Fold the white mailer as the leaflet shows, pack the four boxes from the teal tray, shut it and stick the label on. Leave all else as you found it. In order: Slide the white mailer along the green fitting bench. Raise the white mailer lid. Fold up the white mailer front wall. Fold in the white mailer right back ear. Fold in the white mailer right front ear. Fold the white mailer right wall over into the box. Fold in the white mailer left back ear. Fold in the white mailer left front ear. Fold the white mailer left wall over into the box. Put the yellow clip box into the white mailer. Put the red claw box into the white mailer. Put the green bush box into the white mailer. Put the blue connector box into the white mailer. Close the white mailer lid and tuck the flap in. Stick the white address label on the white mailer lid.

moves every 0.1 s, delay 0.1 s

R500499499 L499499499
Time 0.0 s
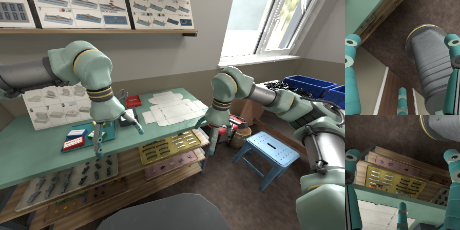C535 R543589339500600500403500476142t500418647i571541647m429541647e607550319 L451572323500600500597500524142t500582647i571459647m429459647e393522285 E487535

B501498501
B503493502
R500499499 L501499499 B507487504
B511480507
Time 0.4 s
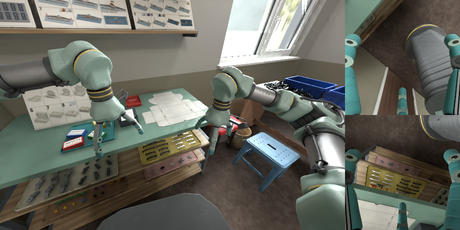C535 R543589339500600500403500476142t500418647i571541647m429541647e608551320 L451572324500600500597500524142t500582647i571459647m429459647e394522286 E487535

B515473510
B518466512
B521460513
B523455515
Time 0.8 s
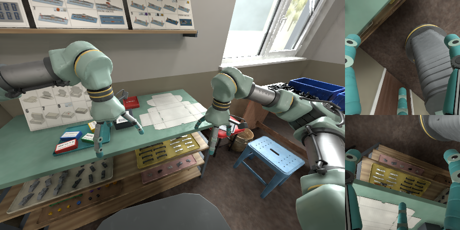C535 R543589339500600500403500476142t500418647i571541647m429541647e607550319 L451573324500600500597500524142t500582647i571459647m429459647e393522286 E487535

B526451517
B529447518
B531444519
B532441520
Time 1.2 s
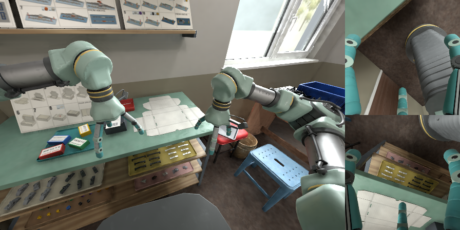C535 R543589339500600500403500476142t500418647i571541647m429541647e607550320 L451572324500600500597500524142t500582647i571459647m429459647e393522286 E487535

B533438521
B534437522
B534437522
B534437521
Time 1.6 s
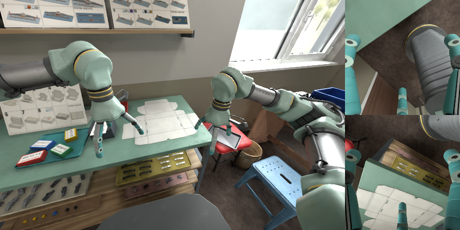C535 R543589339500600500403500476142t500418647i571541647m429541647e607550319 L451572324500600500597500524142t500582647i571459647m429459647e392522285 E487535

B534437521
B533439521
B531442520
B529445519
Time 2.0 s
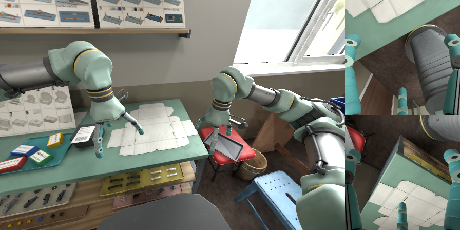C535 R543589339500600500403500476142t500418647i571541647m429541647e606550319 L451572323500600500597500524142t500582647i571459647m429459647e392522285 E487535

B528449518
B525453516
B522458514
B519464512
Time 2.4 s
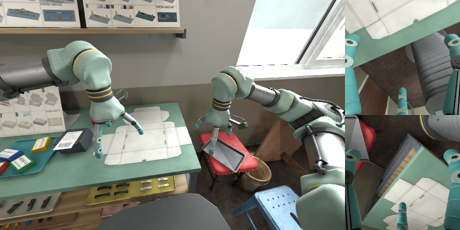C535 R542589338500600500403500476142t500418647i571541647m429541647e606550319 L451572323500600500597500524142t500582647i571459647m429459647e392522285 E487535

B516470510
B513476508
B510482506
B506489504
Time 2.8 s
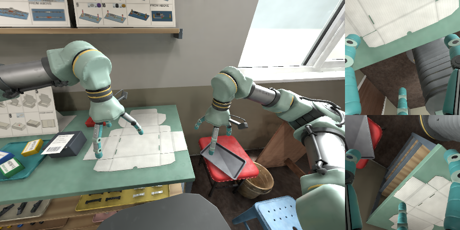C535 R542589338500600500403500476142t500418647i571541647m429541647e606550319 L451572323500600500597500524142t500582647i571459647m429459647e392522285 E487535

hold
hold
hold
E510506
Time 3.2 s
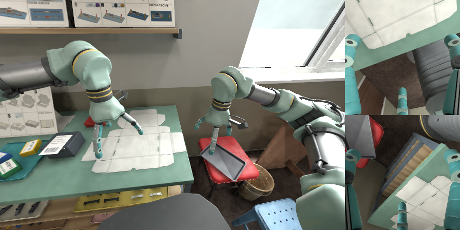C535 R543589339500600500403500476142t500418647i571541647m429541647e607550319 L451572323500600500597500524142t500582647i571459647m429459647e393522285 E487535

E534518
E561533
E576541
E567536
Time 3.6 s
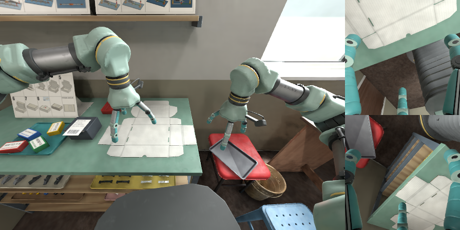C542 R564587330500600500400500496142t500418647i571541647m429541647e622548297 L471570333500600500600500504142t500582647i571459647m429459647e406520307 E498542

hold
hold
hold
hold
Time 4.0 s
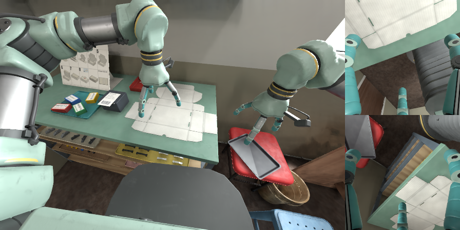C546 R577585321500600500401500510142t500418647i571541647m429541647e631547280 L486569337500600500599500490142t500582647i571459647m429459647e418518321 E507546

hold
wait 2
R488499515499482501500t500505500i496498500m504498500 L486505515499485500500t500495500i496503500m504503500
R476500532497465501500t500509500i492496500m508496500 L473512531498470501500t500491500i492505500m508505500
R466501545496451502500t500512500i490494500m510494500 L461518544497459502500t500494501i494503502m506503502
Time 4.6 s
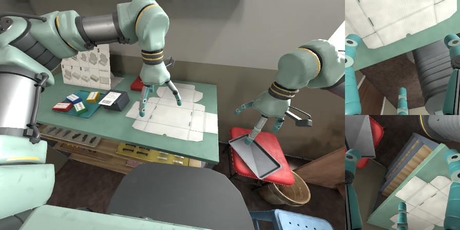C546 R576585323499600499400499502142t500421647i569540647m431540647e628546284 L484569339500600500600500497142t500579647i569461647m431461647e416520321 E507546

R462501550496446502500t500507502i491495503m509495503 L456520549496455502500t500486503i481510504m519510504
R462501551497444503500t500499500i499499500m501499500 L456520549497453503500t500497500i497502500m503502500
R463501550497444504500t500504499i494497499m506497499 L457519548497453503500t500493499i494503498m506503498
R464503550497444506500t500507498i494497498m506497498 L458519547498453504500t500496498i498501497m502501497
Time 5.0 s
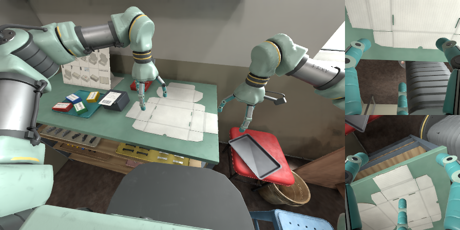C546 R564586338499600493417495445125t500428648i560535648m440535648e615540298 L471576355499600494589504546117t500569648i556467649m444467649e412525320 E507546

R465506551497445506500t500510499i493496499m507496499 L457520548498453505500t500493499i494503498m506503498
R470517550498451506500t500509500i491495500m509495500 L458522548498454505500t500493499i492505499m508505499
R476528547499460505500t500508500i492495500m508495500 L460525548498456505500t500491500
R487542540500474504500t500506500i496498500m504498500 L467531546498462505500t500492500i496503500m504503500
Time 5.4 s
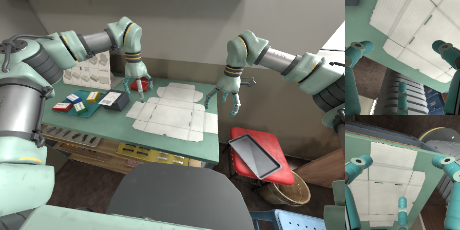C546 R553590355498599488462488408103t500439647i551530647m449530647e598538309 L458583370498599490554509584103t500561647i551471646m449471646e414530323 E507546

R497548531t500506500i497498500m503498500 L476539542499470504500t500498500i495503500m505503500
R502538519i489493499m511493499 L488548536499481503500t500492500i482510499m518510499
R503522508t500498500i498499500m502499500 L497552529500490502500t500502500i498501500m502501500
Rt500501500 L501539518t500498500
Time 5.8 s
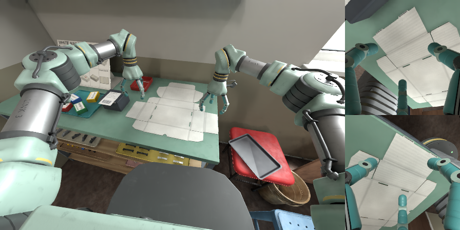C546 R551603365497599487478487403087t500446647i543525647m457525647e591545313 L450596384498599487523514596081t500553647i540477646m460477646e423539327 E507546

L502522508
Ri502501500m498501500
R500499498
hold
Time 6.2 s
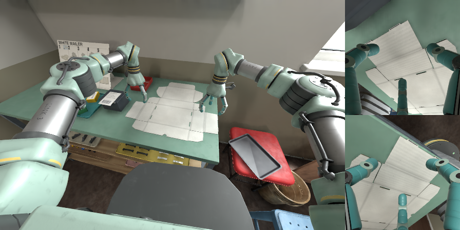C546 R551604365497599488478487403090t500446647i545526647m455526647e592545313 L450604388498599487521513597089t500553647i545474646m455474646e426543329 E507546

hold
hold
hold
R500498498 L501497497
hold
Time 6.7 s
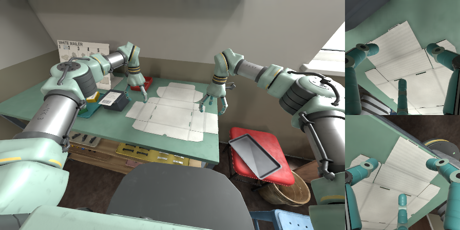C546 R552604365497599488478487403090t500446647i546526647m455526647e591545313 L450605388498599487522513597090t500553647i546474646m454474646e426543329 E507546

R501497498 L501497497
hold
hold
hold
R500508498 L501507497
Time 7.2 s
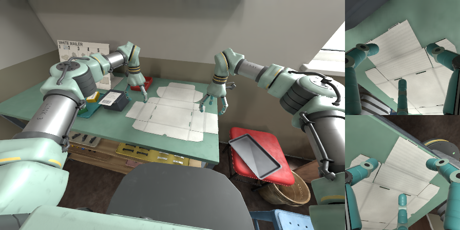C546 R552604365497599488478487403090t500446647i546526647m455526647e592545313 L450604388498599487522513597090t500553647i546474646m454474646e426543329 E507546

R501517497 L501516497
R501525495 L502524496
R502526495 L502526497500501500500
R501525496 L501524497
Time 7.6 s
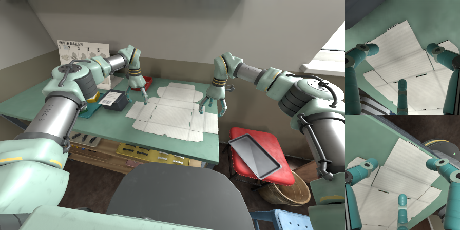C546 R552610365497599487478487403090t500446647i546526647m454526647e593549312 L451610387498599487522513597090t500553647i546474646m454474646e426547329 E507546

R501521497 L501522497
R500514498 L500514498
hold
hold
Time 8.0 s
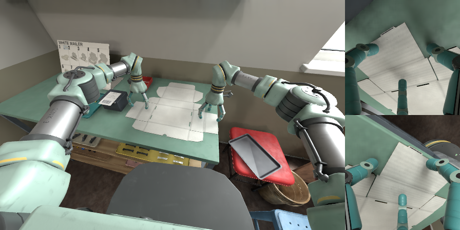C546 R552616364497599488478488403090t500447646i546526647m454526647e593553312 L451616388498599488522513597089t500553646i546474646m454474646e426550329 E507546

hold
hold
R494501494 L503501491
R489500489t500500501 L505500484
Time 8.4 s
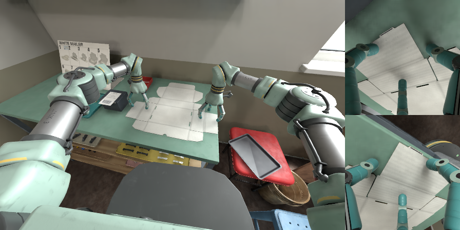C546 R552616364498599489478489403090t500447646i546526647m454526647e593553313 L451616388498599489522512597089t500553646i546474646m454474646e425550329 E507546

R488500485 L505500480
R490500482 L502500478
R493500476t500502500e508508496 L497500474
R492501469t500503500 L494500468e471505490
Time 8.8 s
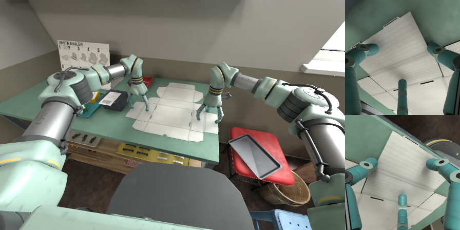C546 R549616359498599489478489403091t500445647i546526647m454526647e595553311 L452616382498599489522512597091t500555647i546474646m454474646e418549327 E507546

R491501460 L491500459t500498500
R490501453t500503500 L490500453
R489501447 L489500447t500497500
R488501445t500503500 L488500445
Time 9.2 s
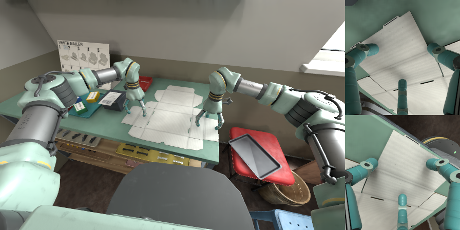C546 R546616346498599489478489403090t500446647i546526647m454526647e602556308 L449616368498599489522512597090t500554646i546474646m454474646e405550321 E507546

R488500444t500503500 L488500445
R489500446 L488500446t500497500
R490500451t500503500 L490500451
R492500457 L491500456
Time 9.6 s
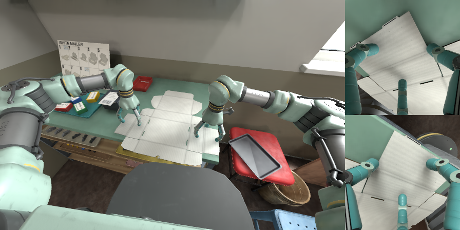C546 R542616330497599489478489403089t500447647i546526647m454526647e607559305 L446616352498599489522512597089t500553646i546474646m454474646e393551314 E507546

R493500466 L493500466t500498501
R495497475 L495496475
R498476487 L498476487
R502455499499503500500t500502500 L503456496499498500500t500499500
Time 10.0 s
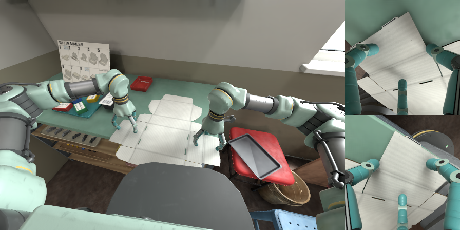C546 R540615321497599488478488403088t500449647i546526647m454526647e608559304 L444614343498599488522512597088t500551647i546474646m454474646e388551309 E507546

R511450520502516502500t500499500 L522455503502492495500t500501499
R520460539505531505500t500501500i499499500m501499500 L543468505503485489500
R528472553507543508500t500499500 L558483505504480485500
R531477560507548510500t500501500i499500500m500499500 L566490506503477482500t500501500
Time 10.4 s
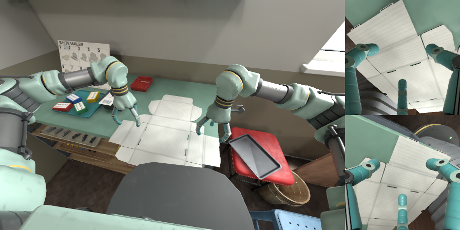C546 R545601331491599494453490412087t500449647i545526647m455526647e612553302 L454603345508599491510508599089t500552646i546474646m454474646e391548312 E507546

R532479561506550512500t500505500i494497500m506497500 L567492506502476481500
R532479561504550513500t500501500i498499500m502499500 L568492505501476480500
R532480561503550515500t500507499i491495499m509495499 L567492505500476480500
R532480561501549517500t500499500i501500500m500500499 L567493505499476479500
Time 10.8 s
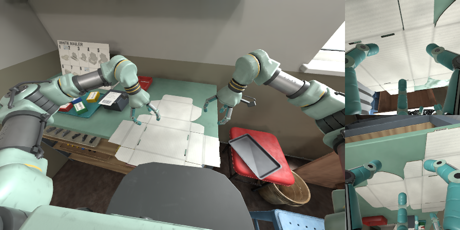C546 R554594352477597508415484450080t500452647i541524647m458524647e615555298 L477601347530595498485506599089t500553646i546474646m454474646e397556317 E507546

R533480561500548519500i501500500m499501500 L567493506497477479500
R532480561498548520500t500498500i503501500m497502500 L568493506496478478500
R532480561496547522500 L567493506495478478500
R529481558495544522500 L567493505494479478500
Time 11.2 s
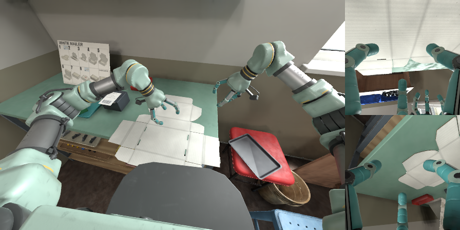C546 R564588373464591522407463500080t500452646i542524647m458524646e613558300 L499599350551586505463516592089t500553646i546474646m454474646e407567321 E507546

R521486541497531517500 L567493505493480477500
R511492522 L563494505492481478500
R503496507500507503500 L546495503494487484500
L525496501497492491500
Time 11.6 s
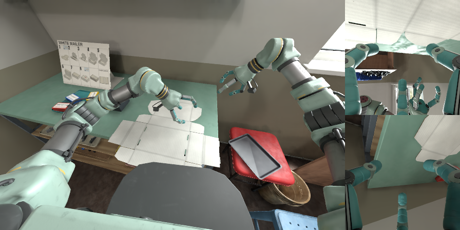C546 R569585384458586529417450526080t500452646i542524646m458524646e610558302 L520597352568573511451533581089t500553646i546474646m454474646e419578322 E507546

L509497500499497496500
hold
hold
hold
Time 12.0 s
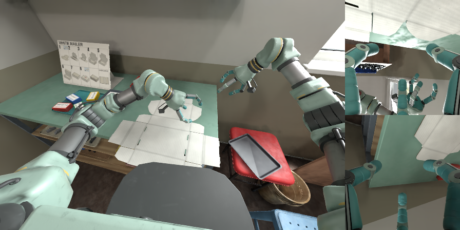C546 R569585384458586530417451527080t500452646i542524646m458524646e610558302 L523596353570571512450536579089t500553646i546474646m454474646e420580323 E507546

hold
L499499499
L498499499
R499498499
hold
L499499499
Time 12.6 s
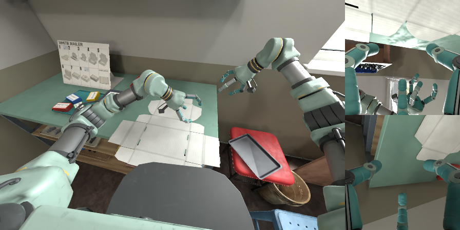C546 R569584384458586530417451526080t500452646i542524646m458524646e610558302 L522596353570571512450536579089t500553646i546474646m454474646e420580322 E507546

hold
R499498498
hold
B497500502
B485502508
B470504515
B456506521
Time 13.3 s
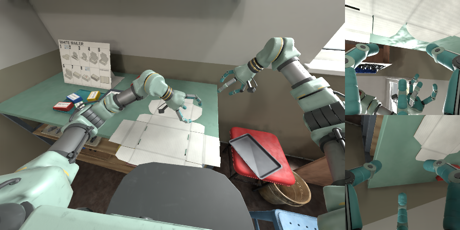C546 R569586383458586529417450527080t500452646i542524646m458524646e608558298 L522597352569571512450536579089t500553646i546474646m454474646e418580317 E507546

B448508526
B445508527
B449508526
B458506521
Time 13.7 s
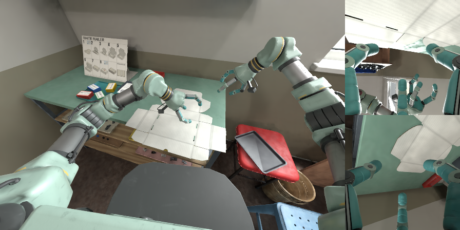C546 R569583384458586530417451526080t500452646i542524646m458524646e609558301 L522596353570570513450535579089t500553646i546474646m454474646e419580320 E507546

B471504515
B487502507
hold
hold
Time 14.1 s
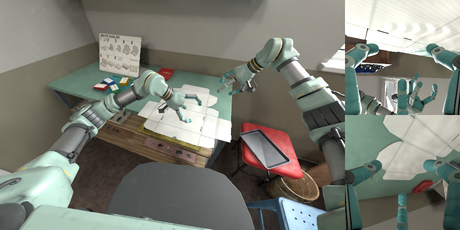C546 R569584385458586530417451526080t500452646i542524646m458524646e610558304 L523596354570570513450535579089t500553646i546474646m454474646e421580325 E507546

hold
hold
hold
hold
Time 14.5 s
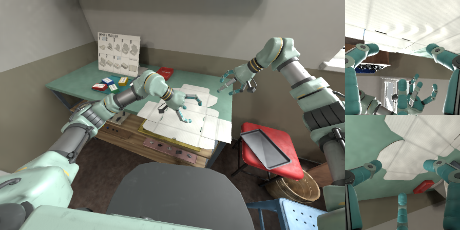C546 R569584384458586530417451526080t500452646i542524646m458524646e610558302 L522596353570571512450536579089t500553646i546474646m454474646e420580322 E507546

hold
hold
hold
hold
